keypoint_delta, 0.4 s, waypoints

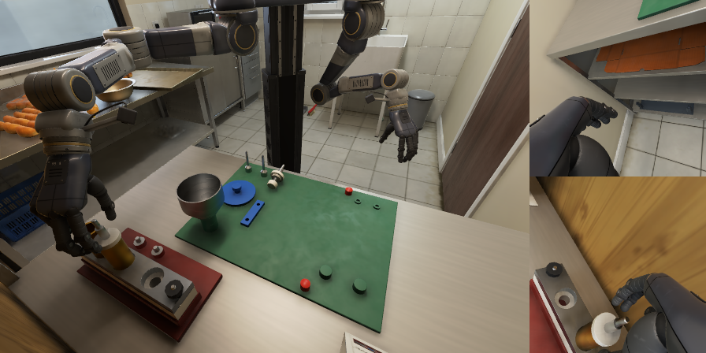R -308 321 270, 2 100 -1, 5 -1 -100, 57, tips 15 11 124, 24 83 126, 7 83 125, -10 41 65, -21 39 59. L 433 488 734, -2 100 9, -26 -9 96, 96, tips 15 12 123, 21 -106 124, 4 -106 125, -13 -107 122, -28 -104 102. Base. Camera 1321, -3 63 78, 100 6 0

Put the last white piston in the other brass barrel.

R512452511495500505504500496t500500500i500500500m500500500l500500500 L500500500
